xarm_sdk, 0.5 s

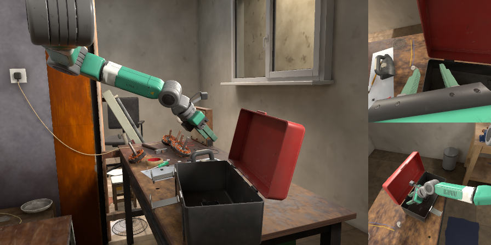R 315 -459 229, 8 -67 -74, -99 -11 -1, 50. Base. Camera -638 -32 429, 94 -32 -14, -33 -94 -3
arm.set_servo_cartesian([315.1, -458.9, 228.6, -179.3, -42.7, -84.0])
arm.set_gripper_position(385)
base.move(0.0, 0.0, 0.0)

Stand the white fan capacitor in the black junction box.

arm.set_servo_cartesian([405.2, -473.9, 141.9, -180.1, -50.5, -90.6])
base.move(0.0, -0.1, 0.0)
